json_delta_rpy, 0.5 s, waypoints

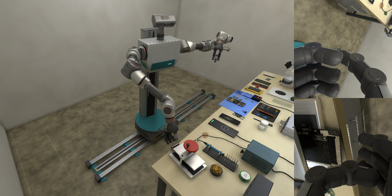R 766 -337 32, 34 3 -94, -93 -10 -35, 0, tips 0 26 102, 23 29 147, 0 29 147, -23 29 147. L 379 383 316, 39 -51 -77, 47 -61 64, 0, tips 0 1 145, 23 -11 108, 0 -11 108, -23 -11 108. Base. Camera 1277 -838 827, -72 42 -56, 49 87 2

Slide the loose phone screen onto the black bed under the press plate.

{"right": {"position": {"x": 11.6, "y": 5.5, "z": 10.1}, "rotation": {"roll": 2.1, "pitch": -17.4, "yaw": -1.5}, "grip": 0.01, "thumb": {"thumb_x": 0.0, "thumb_y": 0.1, "thumb_z": 2.1}, "index": {"index_x": 0.0, "index_y": -0.2, "index_z": 0.6}, "middle": {"middle_x": 0.0, "middle_y": -0.1, "middle_z": -0.1}, "ring": {"ring_x": 0.0, "ring_y": 0.1, "ring_z": -0.1}}, "left": {"position": {"x": -0.3, "y": -0.7, "z": 0.3}, "thumb": {"thumb_x": 0.0, "thumb_y": 0.2, "thumb_z": -0.1}, "index": {"index_x": 0.0, "index_y": -0.2, "index_z": 0.9}, "middle": {"middle_x": 0.0, "middle_y": -0.8, "middle_z": 0.7}, "ring": {"ring_x": 0.0, "ring_y": -0.2, "ring_z": 0.9}}, "base": {"forward": 0.0, "left": 0.0, "turn_left": -0.1}}
